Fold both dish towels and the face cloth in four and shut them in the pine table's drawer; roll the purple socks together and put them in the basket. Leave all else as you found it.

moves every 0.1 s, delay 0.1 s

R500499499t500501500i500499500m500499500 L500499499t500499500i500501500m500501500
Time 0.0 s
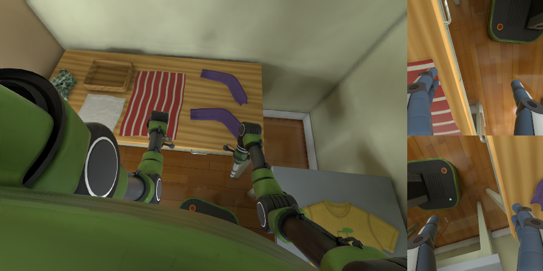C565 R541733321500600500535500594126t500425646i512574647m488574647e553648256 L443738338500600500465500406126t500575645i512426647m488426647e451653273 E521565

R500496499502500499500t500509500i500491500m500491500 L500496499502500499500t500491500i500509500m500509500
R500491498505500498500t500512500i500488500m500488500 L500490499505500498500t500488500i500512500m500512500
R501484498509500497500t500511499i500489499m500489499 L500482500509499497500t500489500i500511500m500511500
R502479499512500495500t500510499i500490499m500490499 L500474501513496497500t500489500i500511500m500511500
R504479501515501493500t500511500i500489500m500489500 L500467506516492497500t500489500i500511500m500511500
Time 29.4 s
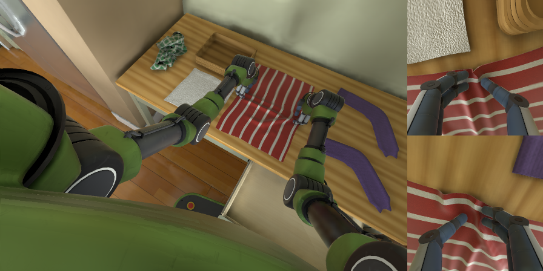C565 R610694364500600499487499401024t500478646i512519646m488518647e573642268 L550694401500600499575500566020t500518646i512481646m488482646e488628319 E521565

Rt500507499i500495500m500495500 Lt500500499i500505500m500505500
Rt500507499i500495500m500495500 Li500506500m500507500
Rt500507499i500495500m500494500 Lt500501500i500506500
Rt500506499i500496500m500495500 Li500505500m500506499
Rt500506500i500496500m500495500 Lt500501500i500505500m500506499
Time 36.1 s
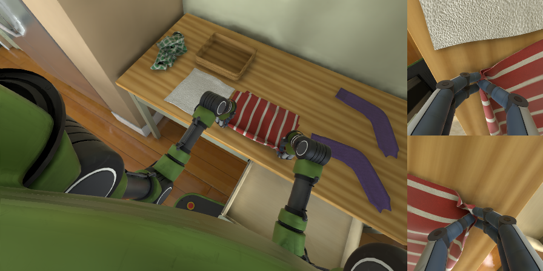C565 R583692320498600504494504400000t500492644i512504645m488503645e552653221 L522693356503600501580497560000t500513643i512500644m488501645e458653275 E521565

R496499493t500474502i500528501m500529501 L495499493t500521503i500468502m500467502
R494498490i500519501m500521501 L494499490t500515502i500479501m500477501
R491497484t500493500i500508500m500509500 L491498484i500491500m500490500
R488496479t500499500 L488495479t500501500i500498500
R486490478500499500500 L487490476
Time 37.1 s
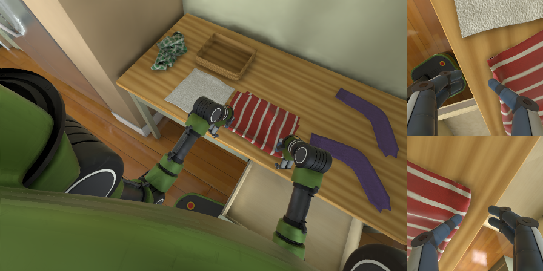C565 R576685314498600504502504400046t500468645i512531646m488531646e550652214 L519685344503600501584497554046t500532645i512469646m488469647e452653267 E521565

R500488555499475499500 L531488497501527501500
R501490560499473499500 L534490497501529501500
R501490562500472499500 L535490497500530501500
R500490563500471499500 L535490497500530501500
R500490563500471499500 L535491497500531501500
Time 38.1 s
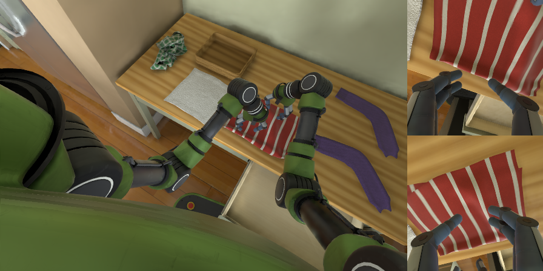C565 R577677365501600499574499432046t500468645i512531646m488531646e566642269 L547677342499600501595501470046t500532645i512469646m488469647e472648287 E521565

R500494536500483500500 L520494498499518500500
R500495525500488500500 L514496498500512500500
R499497513 L507497499500507500500
R499498505
hold
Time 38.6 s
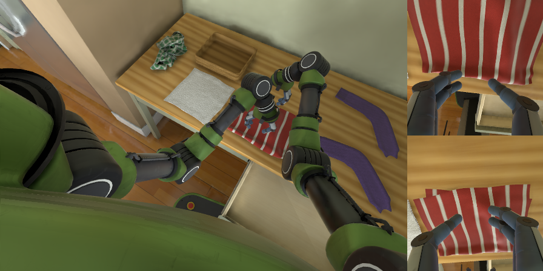C565 R576675378501600499586498449046t500468645i512531646m488531646e570630286 L554675341498600501586502450046t500532645i512469646m488469647e480645292 E521565

L500499499
R500499499500500500500
R500500499 L500500499
R500505499 L499505498
R501512498 L499512497
R502522498 L499523495
R503531498 L499531494
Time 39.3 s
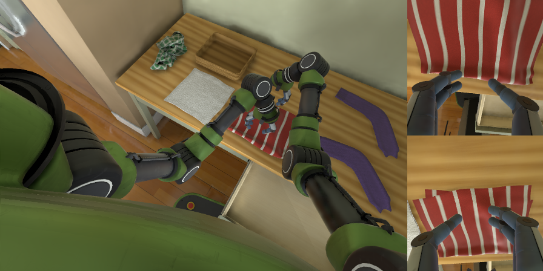C565 R577677378501600499586499449046t500468645i512531646m488531646e570630286 L555677341498600501586502449046t500532645i512469646m488469647e480645292 E521565

R503534498500501499500 L498535493
R502533498 L498533494
R501527498 L499527496
R500521499501500500500 L499522498
R500515499 L499515499
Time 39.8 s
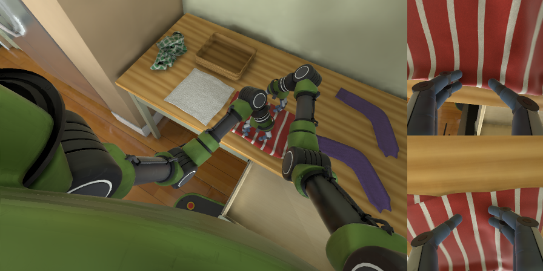C565 R578690378502600498586498449046t500468645i512531646m488531646e570630286 L554690339498600501586502449046t500532645i512469646m488469647e477646289 E521565

R500509499 L499510499
R499505499 L500505499
Lm500501500
Ri500499501
R500503499t500499501m500499501 L499503500500501500500
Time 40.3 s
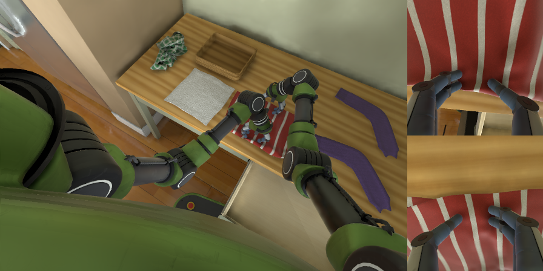C565 R578694378501600500586499449046t500468645i512532646m488531646e571630286 L555694339499600501586502449046t500531645i512469646m488468647e477647289 E521565

Lt500501501i500501500
hold
Rt500503501i500495500m500496500 Lt500497501i500504500m500504500
Rt500505500i500494500m500494500 Lt500495500i500505500m500505500
R500503499t500505500 Li500505500m500505500
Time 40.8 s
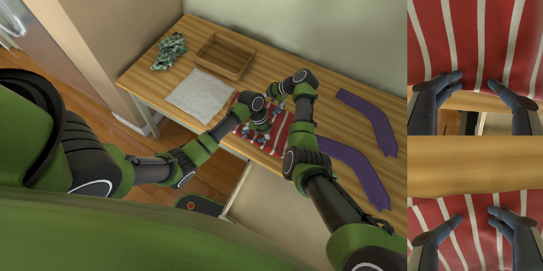C565 R578694379501600500586499449045t500469646i512530647m488530647e571630287 L555694339499600501586501449045t500531645i512470646m488469647e477647290 E521565

Rt500506500i500494500m500494500 Lt500495500i500505500m500505500
Rt500505500i500494500m500494500 Lt500495500i500505500m500505500
Rt500505500i500495500m500494500 Li500505500m500505500
Rt500505500i500495500m500494500 Lt500495500i500505500m500505500
Rt500505500i500495500m500494500 Li500505500m500505500
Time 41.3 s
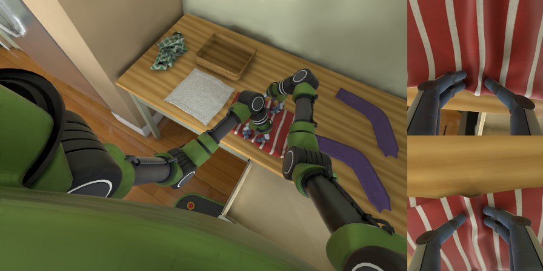C565 R578694379501600500586499449030t500475646i512522647m488522647e571630287 L555694339499600501586501449032t500526645i512477646m488476646e477647289 E521565

Rt500505500i500495500m500494500 Lt500496500i500505500m500505500
Rt500505500i500495500m500494500 Lt500496500i500505500m500505500
Rt500505500i500495500m500494500 Lt500496500i500505500m500504500
Rt500505500i500495500m500494500 Lt500496500i500505500m500504500
Rt500505500i500495500m500494500 Lt500496500i500505500m500504500
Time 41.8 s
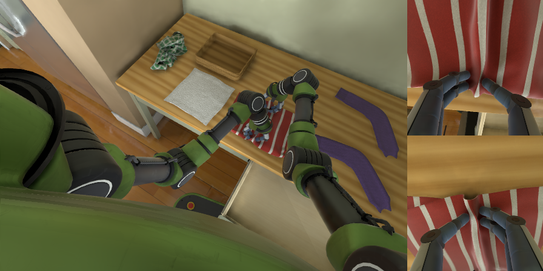C565 R578694379501600500586499449016t500482645i512515647m488515647e571630287 L555694339499600501586501449020t500520645i512483646m488483646e477647289 E521565

Rt500505500i500495500m500494500 L499502499t500496500i500505500m500504500
Rt500505500i500495500m500494500 Li500505500m500504500
Rt500505500i500495500m500494500 Lt500497500i500505500m500504500
Rt500505500i500495500m500494500 Lt500497500i500505500m500504500
Rt500500499i500494500m500499499 Lt500497500i500505500m500504500
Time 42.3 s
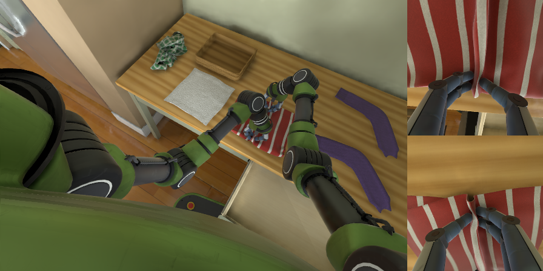C565 R578694379501600499586499449005t500487646i512509647m488509647e571630287 L555694339499600501586501449010t500516645i512490647m488488646e477647289 E521565

Rt500500499i500493499 Lt500497500i500505500m500504500
Ri500493499 Lt500496500i500505500m500504500
Rt500508497i500495497m500493497 Li500505500m500505500
Rt500520491i500487493m500484493 Lt500501500i500506500m500505500
Rt500529484i500479488m500477489 Li500501500m500506500
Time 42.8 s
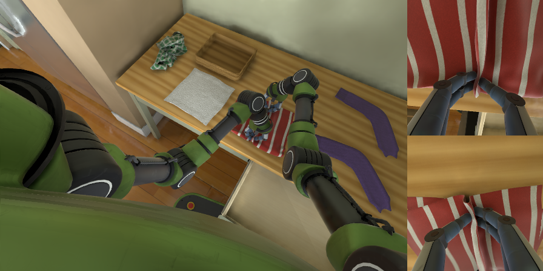C565 R579694379502600499586498449003t500486646i512504647m488508646e571630287 L555694339499600501586501449003t500514646i512494647m488491647e477647289 E521565

Rt500530482i500477487m500476488 Li500500499m500507499
Lt500499500i500503499m500502499
Rm500477487 Lt500487495i500511495m500509495
Lt500477488i500520490m500517490
Lt500469482i500526485m500524486
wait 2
R499496497 L499496498
R500488495500501500500 L499489496499501500500
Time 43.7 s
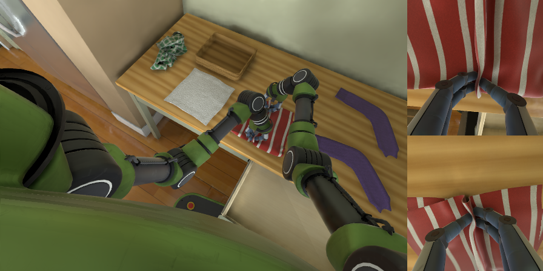C565 R578694378501600499586498449000t500488645i512504646m488505646e571630286 L555694339499600501586501449001t500514645i512496647m488495646e477647289 E521565

R501475491500504500500 L500476492499503499500
R504462486500506500500 L502463488499505498500
R508453477501509500500 L503453482500507497500
R513447470501511500500 L505447478501509496500
R517447463500512500500 L505447473501510495500
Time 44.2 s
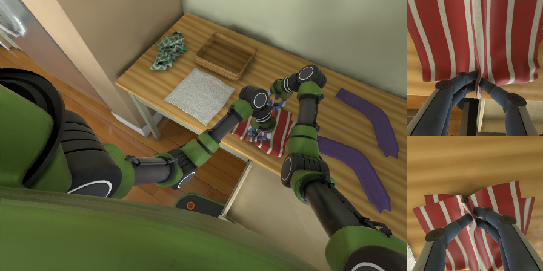C565 R580683374501600500583499444000t500488645i512504646m488505646e570634281 L555683335501600500583499445001t500514645i512497647m488495646e477647288 E521565

R520449459500513500500 L506449470502510494500
R521453456500514500500 L506454468503509493500
R523457453500515500500 L507458466504508491500
R524464448501517500500 L507464464504509490500
R525470445502519500500 L508471463505511490500
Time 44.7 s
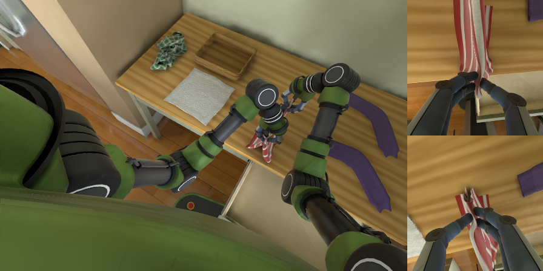C565 R588662357501600501570500428000t500488645i512504646m488505646e571641270 L558662323511599504574494433001t500514645i512497647m488495646e478647286 E521565

R526477441504520500500 L509478462506512491500
R527481439505520500500 L510482462506513493500
R528485437506518501500 L510485461507511495500
R528487437507516502500 L511486460507510496500
R527490436508514503500 L512489458509508498500
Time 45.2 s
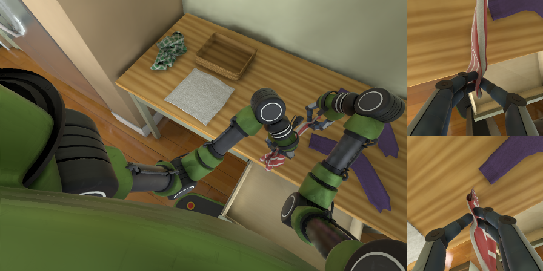C565 R600651332502600507547506412000t500488645i512504646m488505646e571648253 L563652307524597509561492421001t500514645i512497647m488496646e477648281 E521565

R526492435509514503500 L513492457510508499500
R526496435511515504500 L515497455512507501500
R525499434512515505500 L516499454513506502500
R525502434511513505500 L518501453512505503500
R524502435510511504500 L518502453510504504500
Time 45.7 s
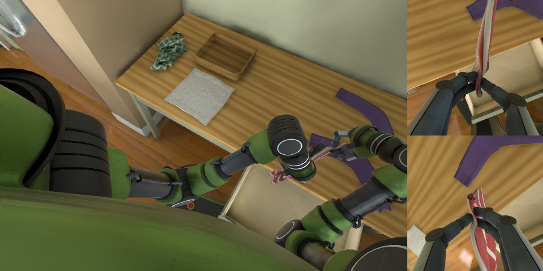C565 R612649305499597523526522406000t500488645i512504646m488505646e564652234 L570649289526594522552505415001t500514645i512497647m488495646e480648274 E521565

R522503441507507503500 L517502457508502504500
R519503449505505502500 L514502462506500503500t500471483
R514502461503503501500 L510502471i500525485
R509501473502502501500 L507501480502500501500
R505500485 L503500489
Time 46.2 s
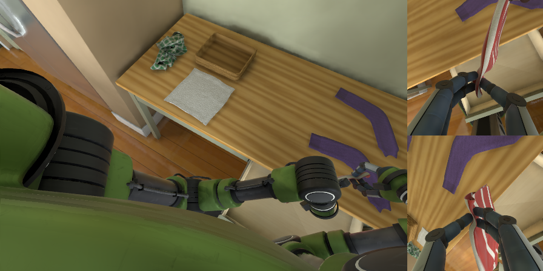C565 R621650281497594534514534407000t500488645i512504646m488505646e557653228 L577650272522592532549518415001t500514645i512497647m488495646e486646267 E521565

hold
R500500498
hold
hold
hold
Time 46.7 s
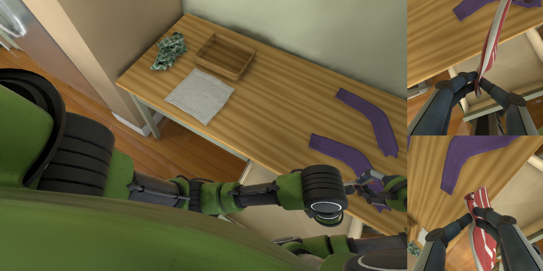C565 R623650277497594535513535407000t500488645i512504646m488505646e557653228 L578650269521592533549519415001t500514645i512497647m488495646e488646266 E521565

hold
hold
L498500500
hold
hold
